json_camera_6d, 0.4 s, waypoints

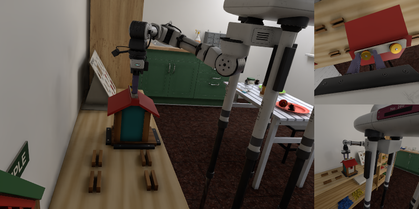R -90 -64 954, -11 93 34, -13 -36 93, 36. Base. Camera 528, 11 -93 -35
{"arm": {"position": [-0.090, -0.064, 0.954], "rotation": [-0.985, -0.056, -0.162, -0.132, -0.356, 0.925], "gripper": 0.036}, "base": [0.000, 0.000, 0.000]}

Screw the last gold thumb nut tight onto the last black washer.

{"arm": {"position": [-0.090, -0.064, 0.954], "rotation": [-0.505, 0.244, -0.828, -0.856, -0.262, 0.445], "gripper": 0.036}, "base": [0.000, 0.000, 0.000]}
